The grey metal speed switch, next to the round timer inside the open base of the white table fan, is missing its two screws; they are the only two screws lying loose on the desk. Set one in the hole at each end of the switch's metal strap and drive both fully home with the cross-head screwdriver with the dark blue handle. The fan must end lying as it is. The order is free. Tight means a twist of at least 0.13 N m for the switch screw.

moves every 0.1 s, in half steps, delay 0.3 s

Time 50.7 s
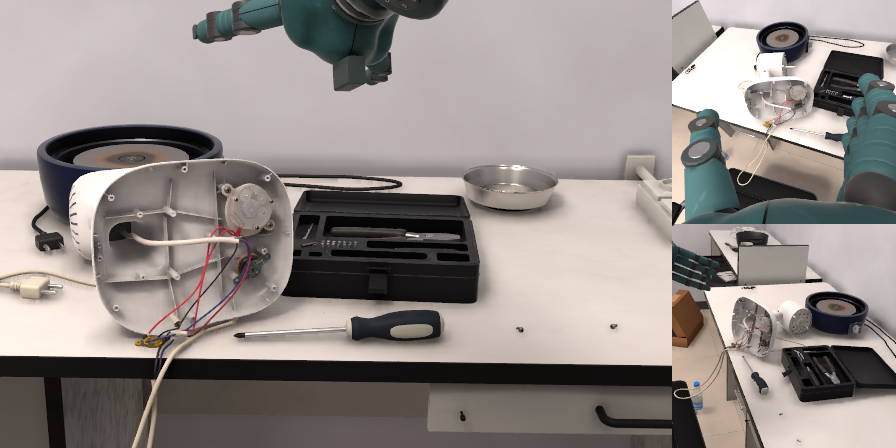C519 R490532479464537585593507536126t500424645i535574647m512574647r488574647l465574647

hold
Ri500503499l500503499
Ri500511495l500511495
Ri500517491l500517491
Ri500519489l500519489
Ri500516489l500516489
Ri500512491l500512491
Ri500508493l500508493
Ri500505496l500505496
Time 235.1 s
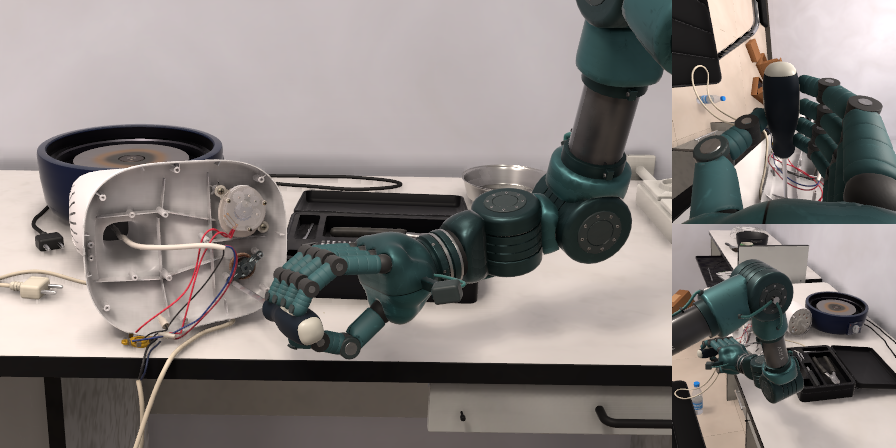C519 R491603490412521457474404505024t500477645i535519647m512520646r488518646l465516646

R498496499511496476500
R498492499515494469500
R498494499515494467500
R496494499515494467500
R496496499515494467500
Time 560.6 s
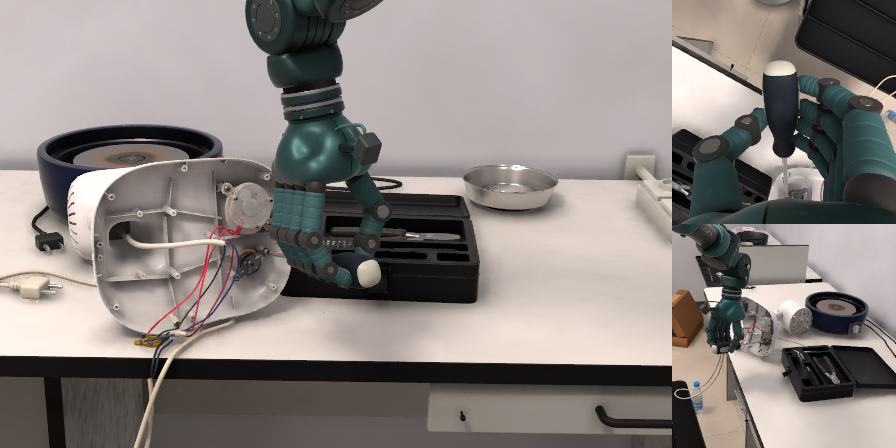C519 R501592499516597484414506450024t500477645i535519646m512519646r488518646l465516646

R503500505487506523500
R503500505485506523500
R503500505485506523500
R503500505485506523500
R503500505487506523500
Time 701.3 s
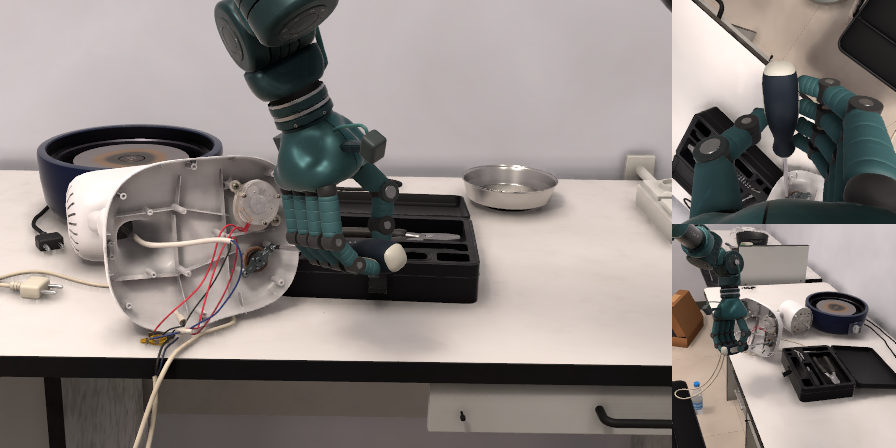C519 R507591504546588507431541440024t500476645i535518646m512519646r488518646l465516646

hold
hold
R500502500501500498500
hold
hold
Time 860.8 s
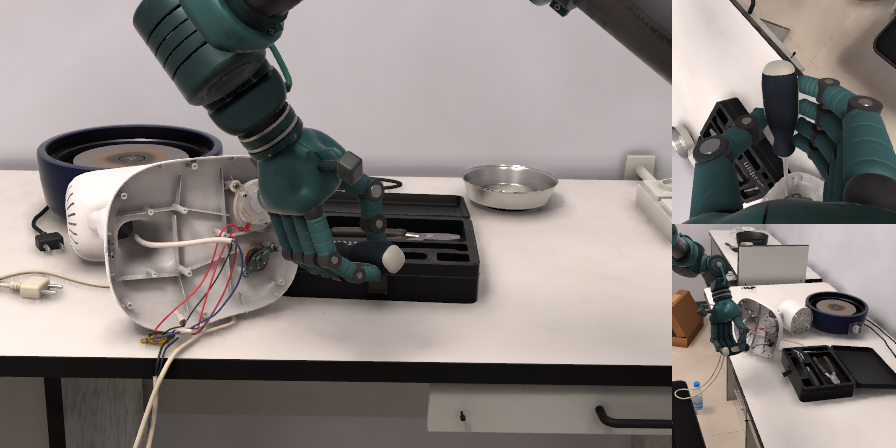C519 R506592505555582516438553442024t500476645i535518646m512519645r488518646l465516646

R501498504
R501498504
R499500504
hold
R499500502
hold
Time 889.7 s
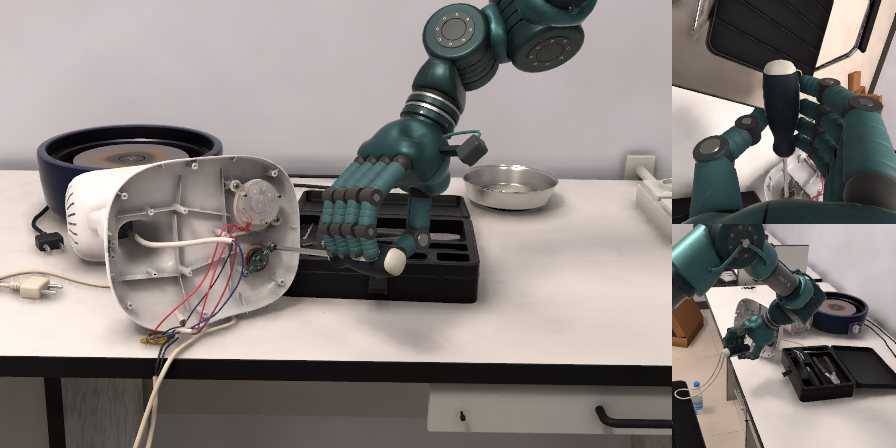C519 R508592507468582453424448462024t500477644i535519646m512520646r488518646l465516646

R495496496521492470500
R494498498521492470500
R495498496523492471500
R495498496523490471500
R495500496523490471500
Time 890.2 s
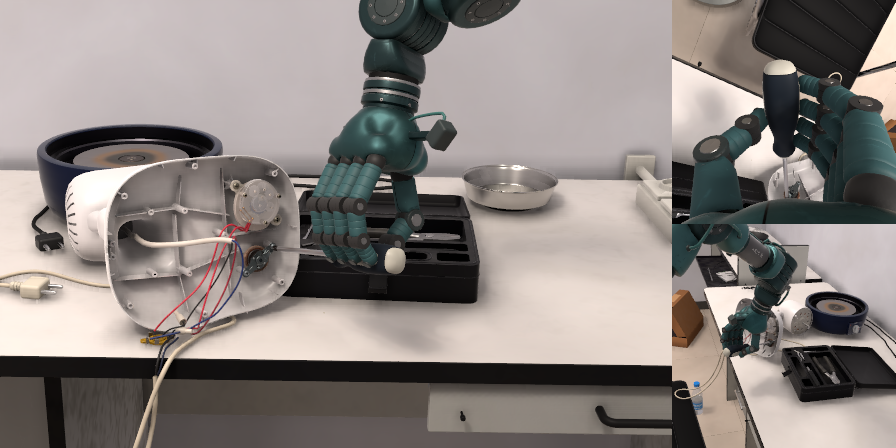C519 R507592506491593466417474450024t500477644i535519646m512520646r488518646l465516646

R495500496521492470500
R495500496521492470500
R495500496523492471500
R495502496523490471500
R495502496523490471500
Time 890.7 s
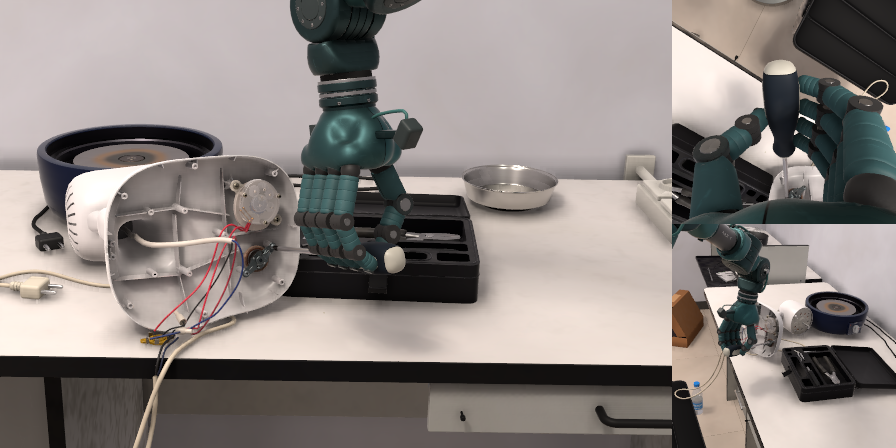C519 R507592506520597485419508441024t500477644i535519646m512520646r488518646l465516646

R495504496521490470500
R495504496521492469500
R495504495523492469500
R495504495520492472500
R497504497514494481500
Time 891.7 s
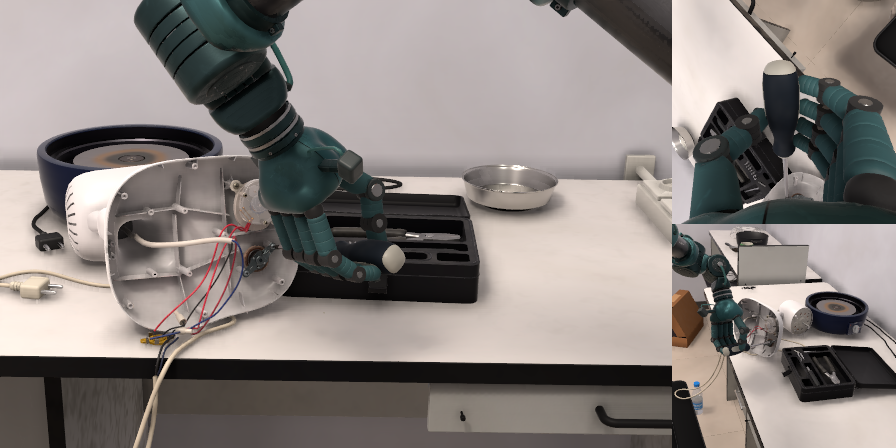C519 R506592505555582516438553442024t500477644i535519646m512520646r488518646l465516646

R499500502
R497500503i500486494m500487495l500490497
hold
R499500502
R499498502
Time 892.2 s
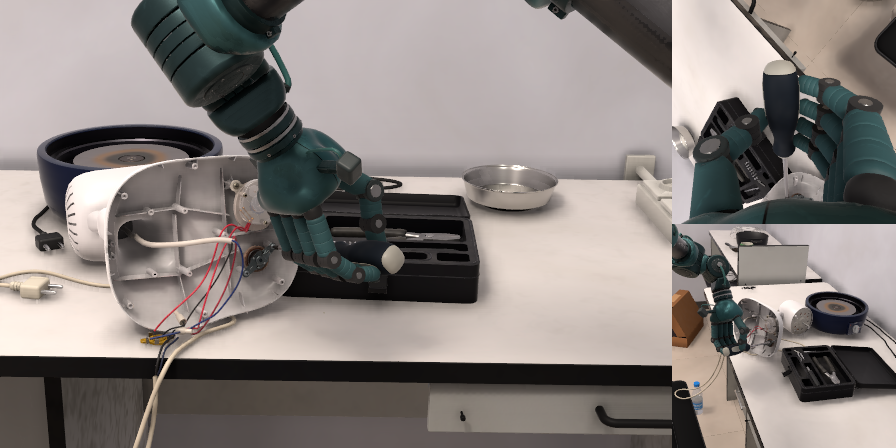C519 R506592505556582516438553442024t500477644i535518646m512520646r488518646l465516646

hold
R499500502
hold
hold
hold
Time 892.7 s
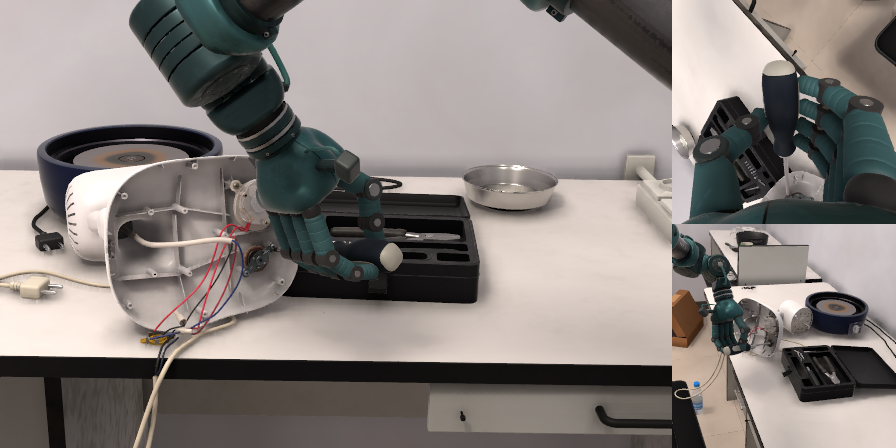C519 R506592506556582516438553442024t500477644i535518646m512519645r488518646l465517647

R501498498
R501498496
R501498498
hold
R499500502
R499500502
hold
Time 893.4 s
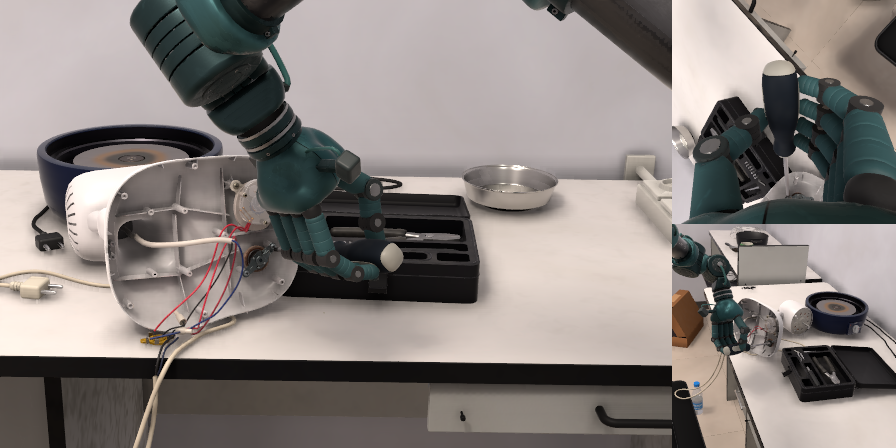C519 R506592506556582516438553442024t500477644i535518646m512519645r488518646l465517647

Ri500487495m500487496r500490497l500488496
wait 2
R498498499
R499498498
hold
R500500500
R499500502
hold
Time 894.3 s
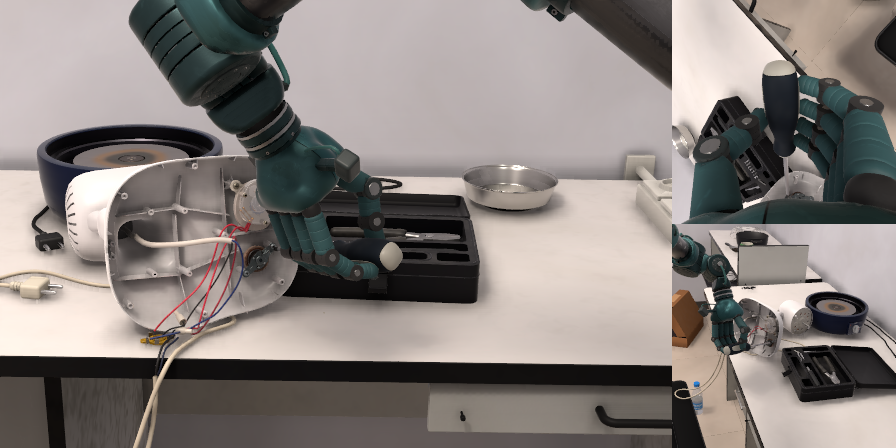C519 R506592506556582516438553442024t500477644i535518646m512520646r488518646l465517647

R499500502
hold
hold
R500498500
R501498496
R501498496
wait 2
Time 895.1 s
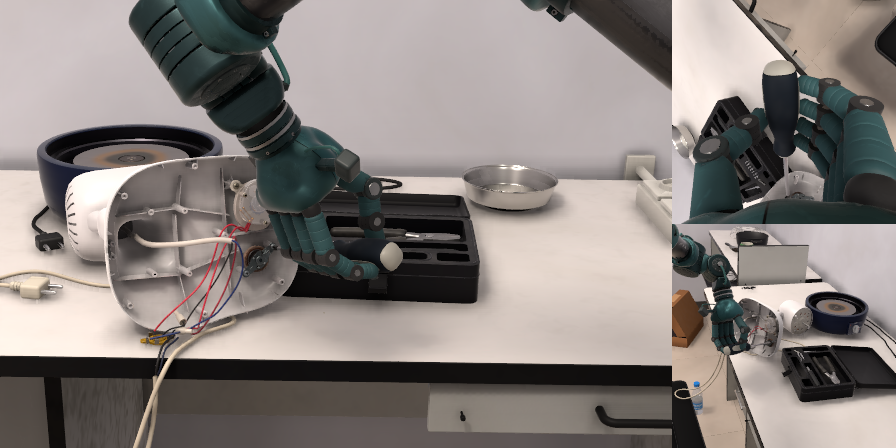C519 R506592506555582516438553442024t500477644i535518646m512519646r488518646l465517647

hold
R499498502
hold
R499500502
R499500502
R499500504
hold
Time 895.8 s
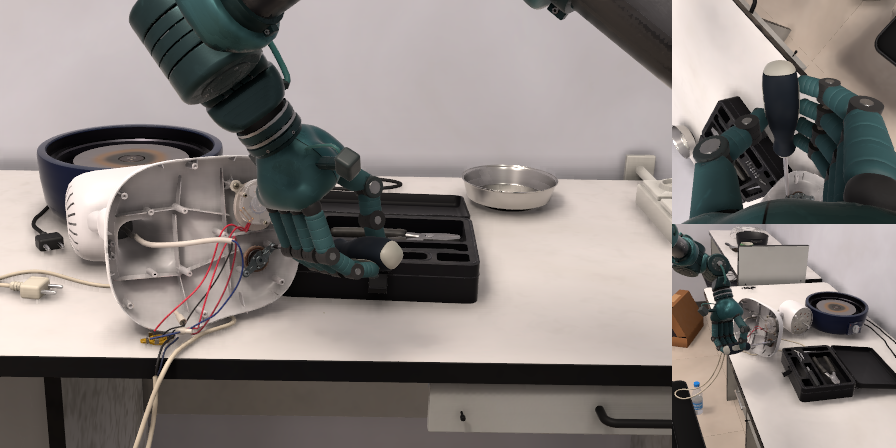C519 R506591506556582516438553442024t500477644i535518646m512519646r488518646l465517647

Ri500488496
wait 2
R498500499
R498500501
hold
R499500502
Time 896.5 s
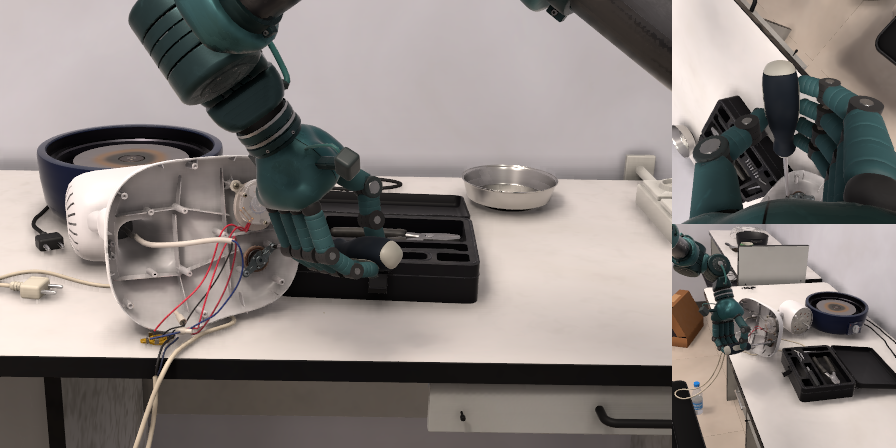C519 R505591506556582516438553442024t500477644i535519646m512520646r488518646l465517647

R499500502497500503500
R499498504496502507500
R501498504492504512500
R501498504490504514500
R503498505489504516500
R501498504489504516500
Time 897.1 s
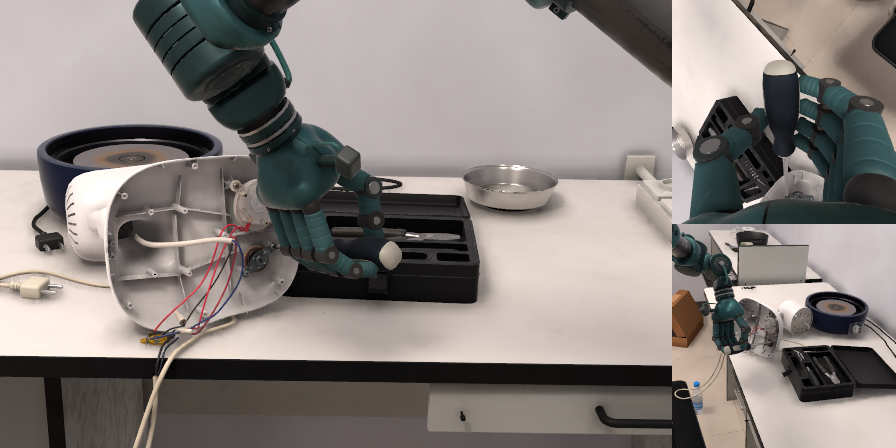C519 R505591506553584513436550441024t500477644i535519646m512520646r488518646l465516647

R503498505489506518500
R501498504486506521500
R503498505485506523500
R503498505486506521500
R502498507486506521500
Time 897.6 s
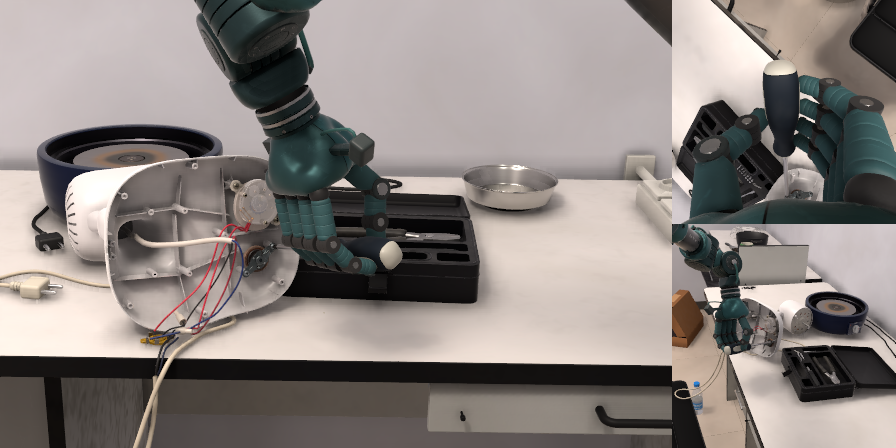C519 R506591507542591503428535440024t500477644i535519646m512520646r488518646l465517647

R502498507483506522500
R503500505483506522500
R503500505485506523500
R503498505486506521500
R503498505486508521500
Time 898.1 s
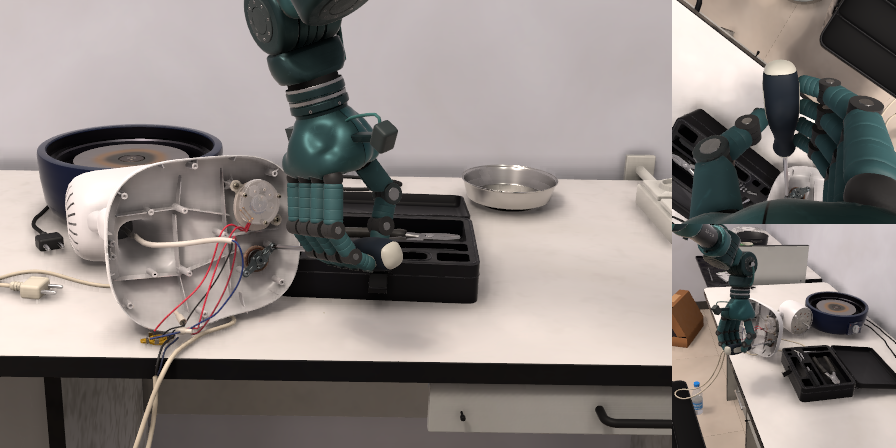C519 R506591507525596489421514440024t500477644i535519646m512520646r488518646l465516647

R503500505486508521500
R505500505485506523500
R505502505483506522500
R503502505483506522500
R503502505486506521500
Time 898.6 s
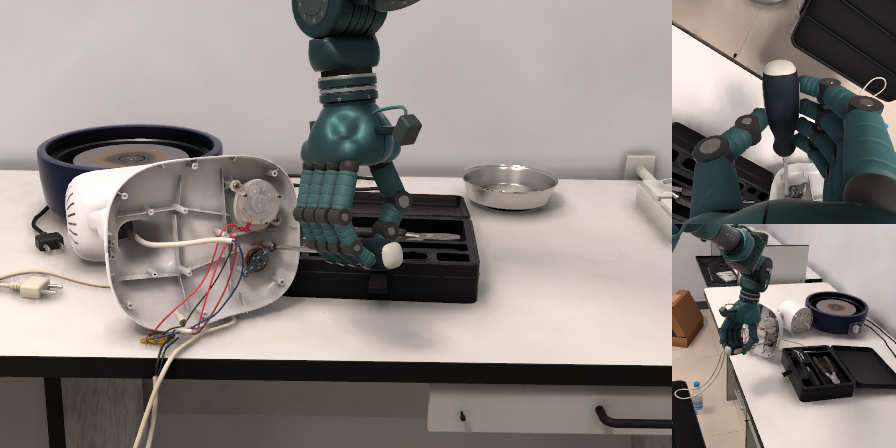C519 R507591507507597477417493444024t500477644i535519646m512520646r488518647l465516647

R505500505486508521500
R503500505483508522500
R503502505483506522500t500527489m500486495r500489496l500487495
R503502505486506521500
R503502505486506521500
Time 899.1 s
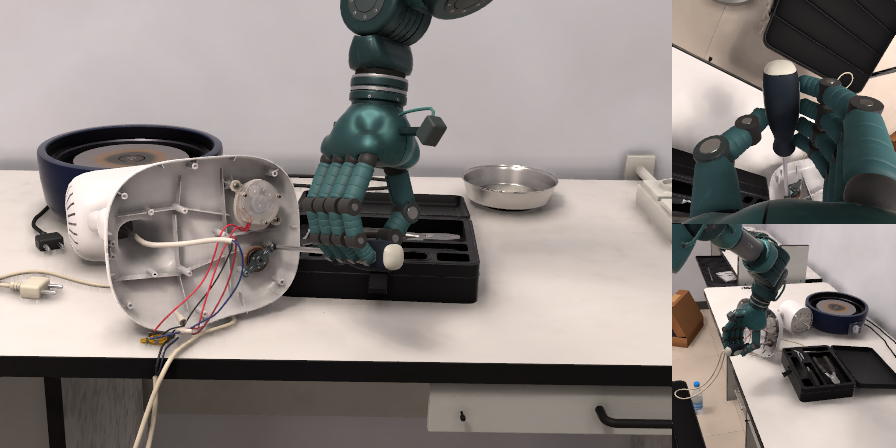C519 R507591508489593465418471451024t500477644i535519646m512520646r488518647l465516647

R503502505484506520500
R503504503484508520500
R503502503485508523500
R503504505485506523500
R503502505486506521500
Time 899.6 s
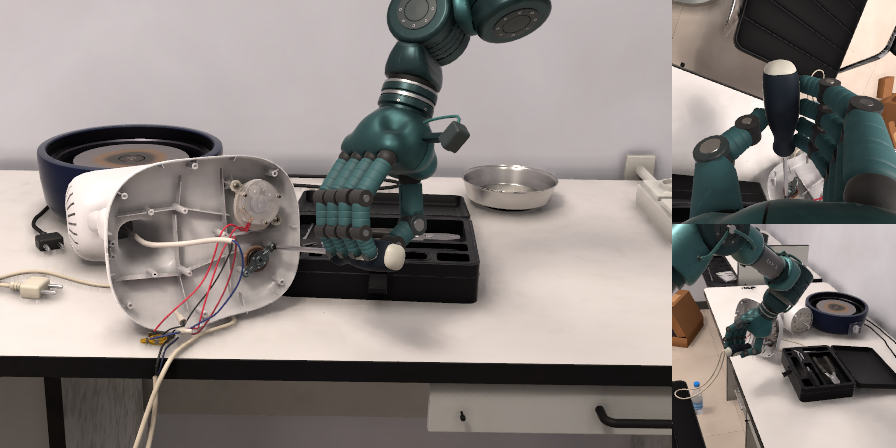C519 R508592508471584454422451460024t500477644i535519646m512520646r488518646l465516647

R503504503484506520500
R503504503484508520500
R501506502484508520500
R501504502486506521500
R503504503486506521500
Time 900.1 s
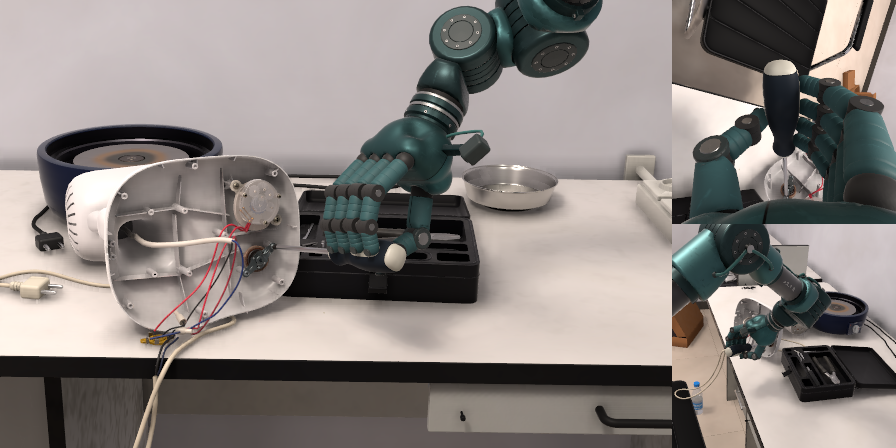C519 R508592508453569446432432472024t500477644i535519646m512520646r488518646l465516647

R503504505484506520500
R501504502484508520500
R501504502483508522500
R501504502486506521500
R501504502490504514500
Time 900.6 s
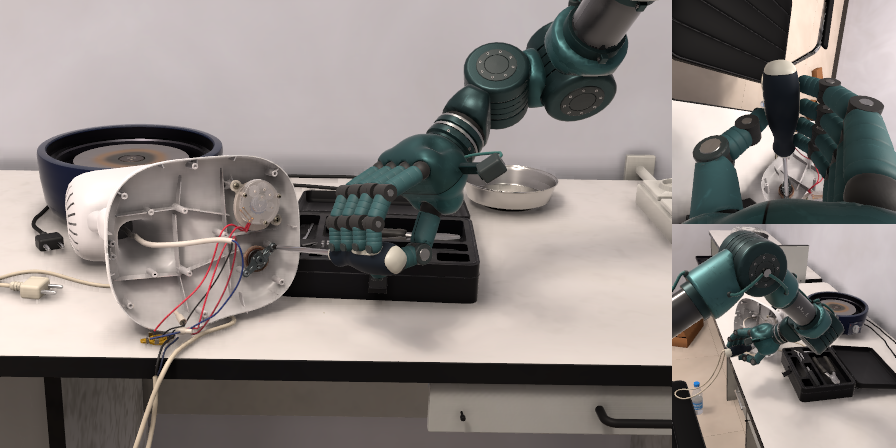C519 R509593509441555441443420484024t500477644i535519646m512520646r488518646l465516647

hold
R499500502
hold
hold
hold
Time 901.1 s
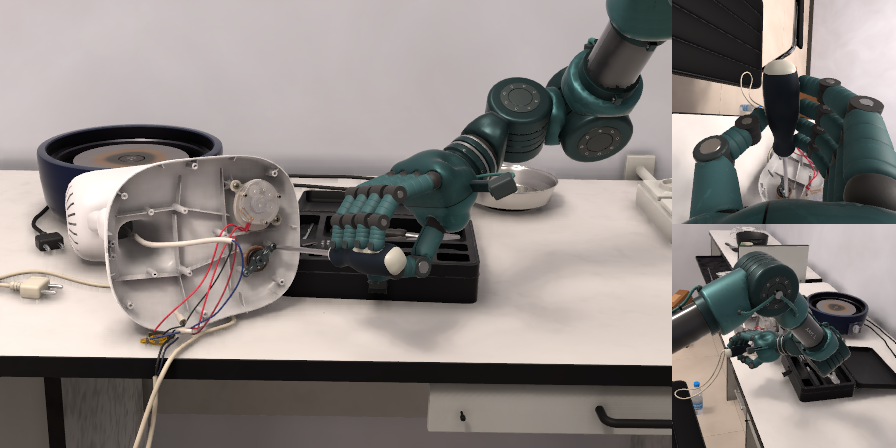C519 R509593509433543439452413492024t500477644i535519646m512520646r488518646l465516647

R501500498
R501500496
R502500494
R501498496502500499500
R501496498510496488500
R498494499517494478500
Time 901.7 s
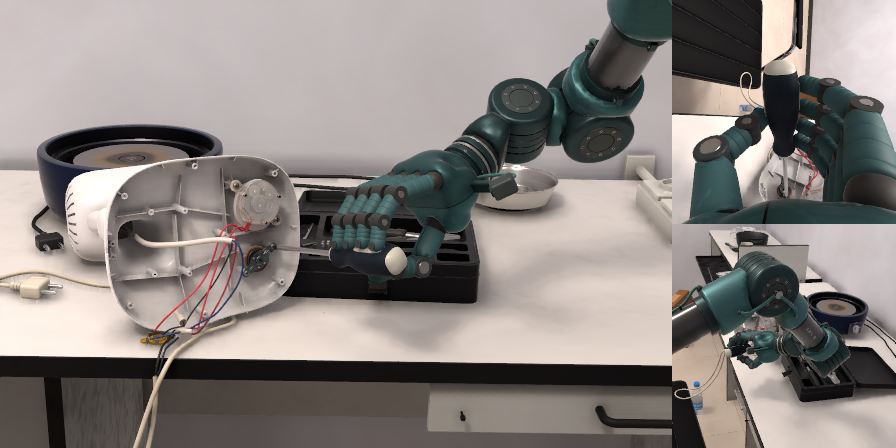C519 R509593508433542439452413492024t500477645i535519646m512520646r488518646l465516647

R496494499520492472500
R496494499520492472500
R496494499521492470500
R496494499521492470500
R496494499521490470500
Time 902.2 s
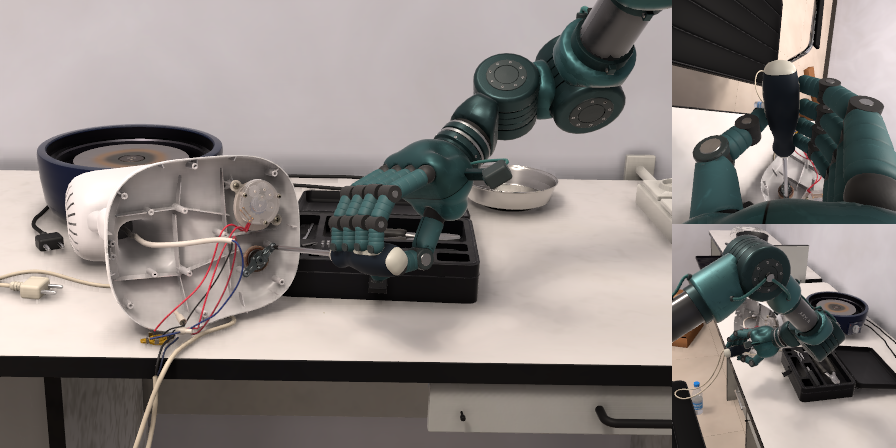C519 R509593508445561443438424479024t500477645i535519646m512519646r488518646l465516647

R495494496521490470500
R495494496523492471500
R495494496522492473500
R494494498523492471500
R494496498521492470500
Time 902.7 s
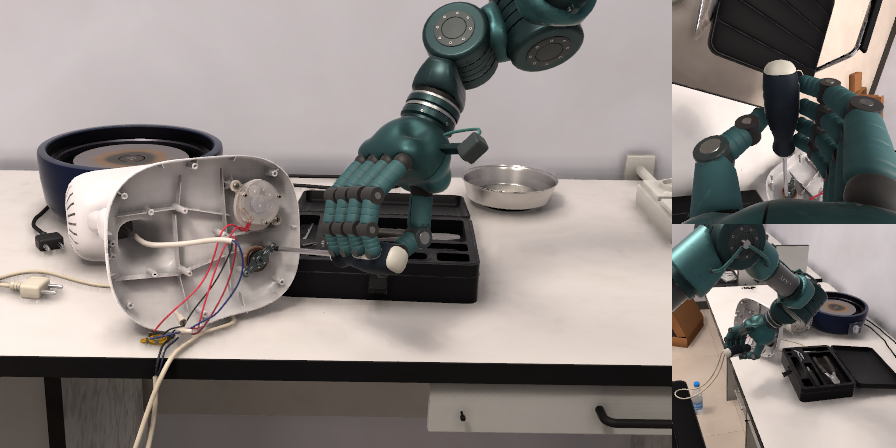C519 R508592507468582453424448462024t500477645i535519646m512519646r488518646l465516647

R495496496521492470500
R494498498521492470500
R493498496523490471500
R495498496523490471500
R493498496523492471500
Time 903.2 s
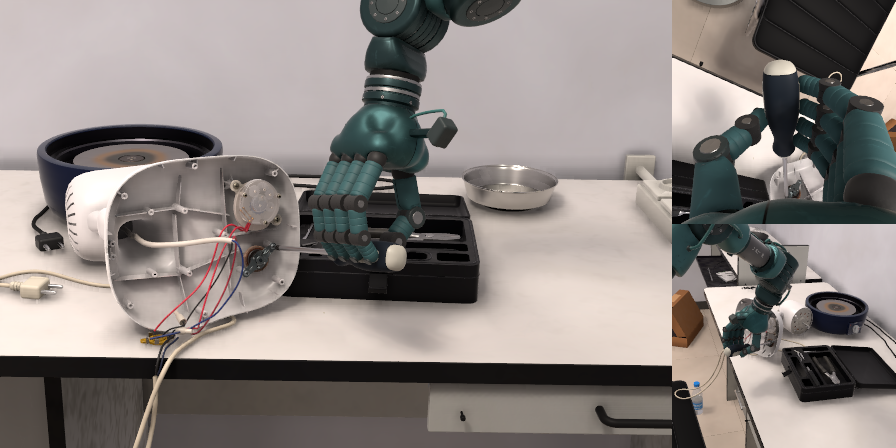C519 R508591507494594467417477449024t500477645i535519646m512519646r488518646l465516647

R493500496523492471500
R493500496523490471500
R495500496521490470500
R495500496521492470500
R493502496523492471500
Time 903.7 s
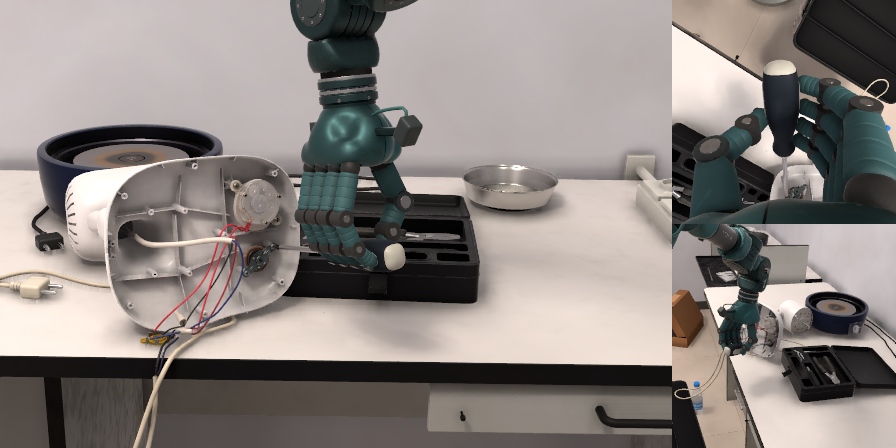C519 R507591506517597484419505442024t500477645i535519646m512520646r488518646l465516647

R493502496523490471500
R493504496521490469500
R495504495521492469500
R495506495521492470500
R497504497514494481500
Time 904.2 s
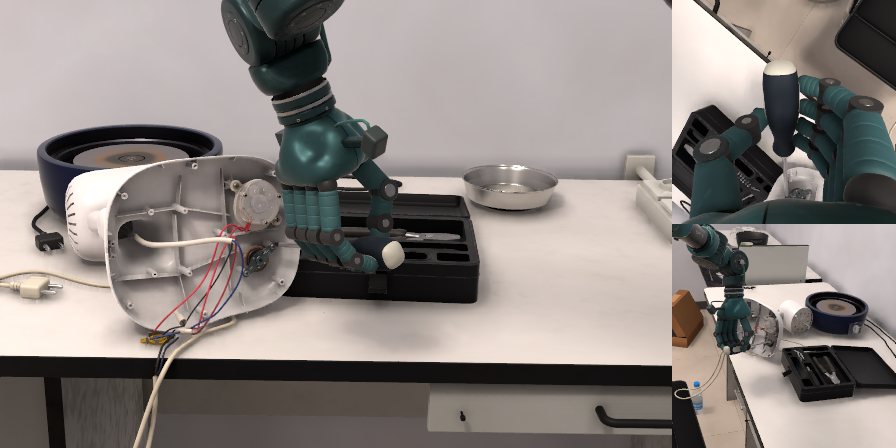C519 R506591506544590505430538440024t500477645i535519646m512520646r488518646l465516647

Ri500488497l500487495
hold
hold
hold
hold
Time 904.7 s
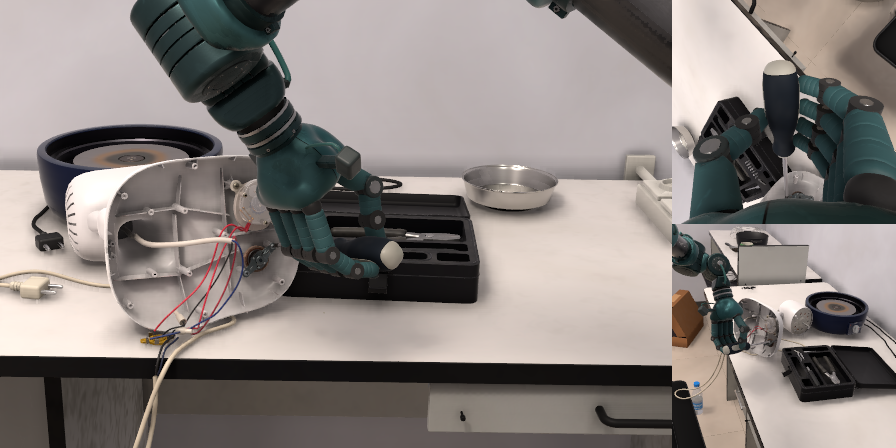C519 R506591505556582515438553442024t500477645i535519646m512520646r488518646l465516646

R500502500
R499504502
hold
R499502504
hold
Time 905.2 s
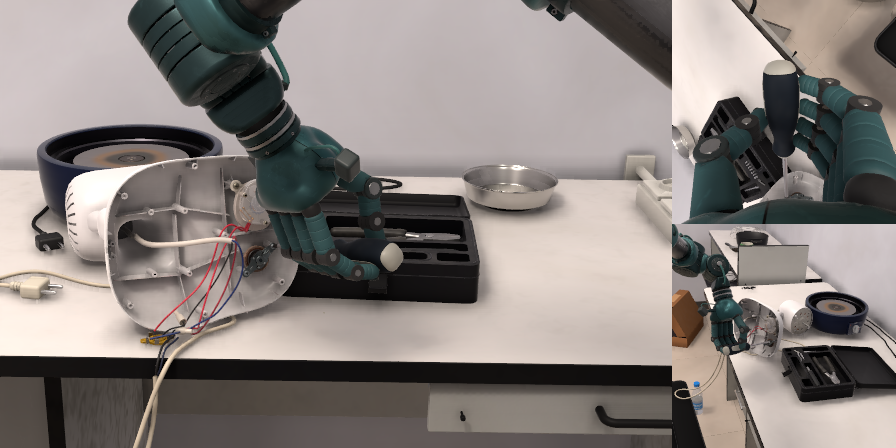C519 R506592506556581515439553441024t500477645i535519647m512520646r488518646l465516646

hold
hold
R499498502
R499498504
hold
R498500501
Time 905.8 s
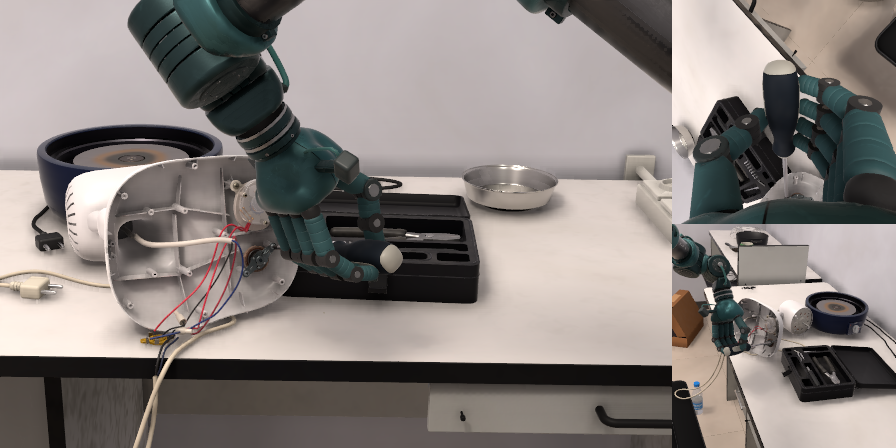C519 R505592506556582515439553441024t500477645i535519647m512520646r488518646l465516646

R499500502499500504500
R499500502495502509500
R499498504492504512500
R501498504490504514500
R501498504490504514500
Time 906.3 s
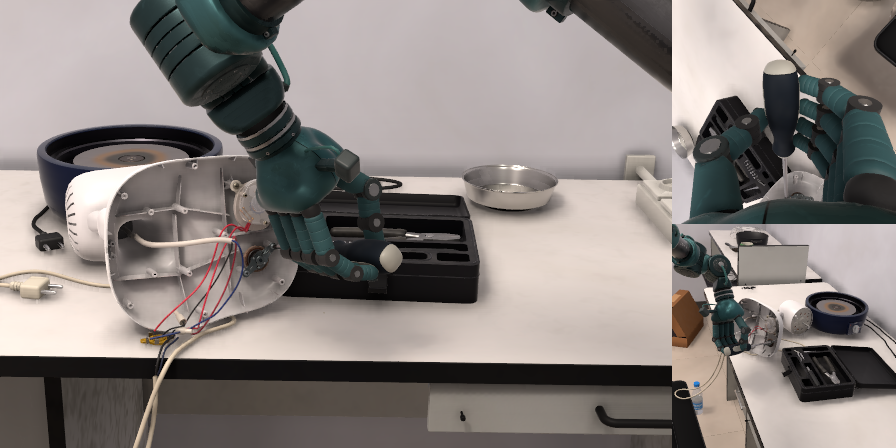C519 R505592506554583514437551441024t500477645i535519647m512520646r488518646l465516646

R501498504489504516500
R501498504488506520500
R501498504486506521500
R501498504486506521500
R502498507486506521500
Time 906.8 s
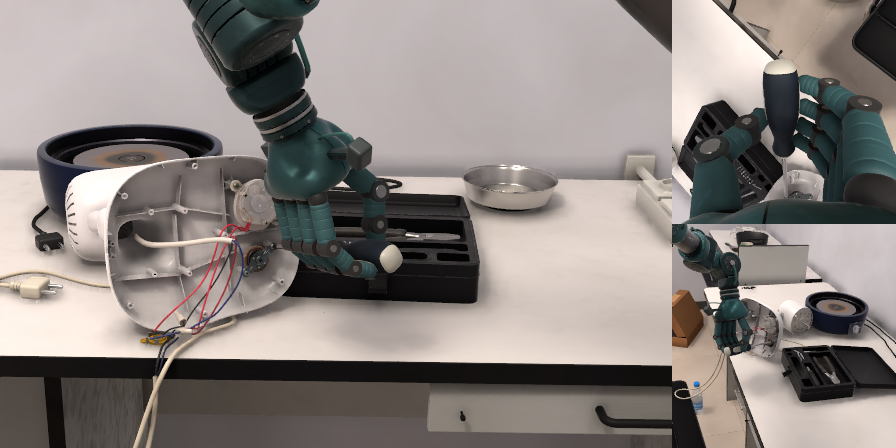C519 R506592507542591503428535440024t500477645i535519647m512520646r488518646l465516646

R502498507485506523500
R503498505485506523500
R501498504485506523500
R501500504486506521500
R502500507486506521500
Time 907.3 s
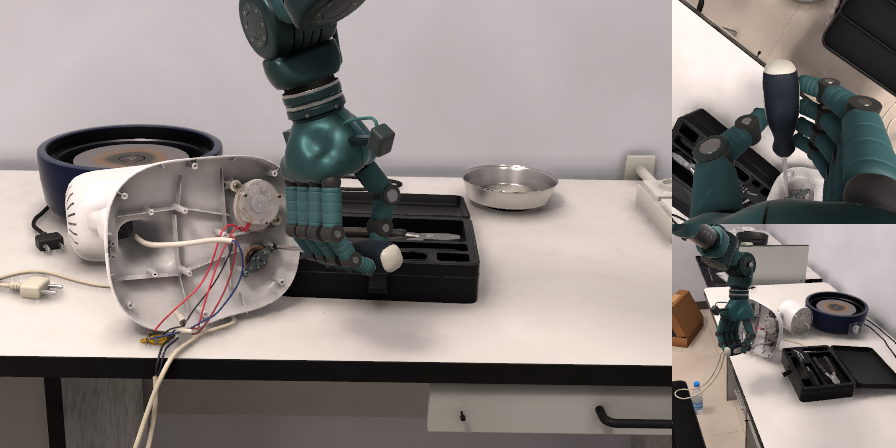C519 R506592507527596491421516440024t500477645i535519647m512520646r488518646l465516646

R503500505483506522500
R503498505483506522500
R503500505486506521500
R503500505486506521500
R503500505485506523500
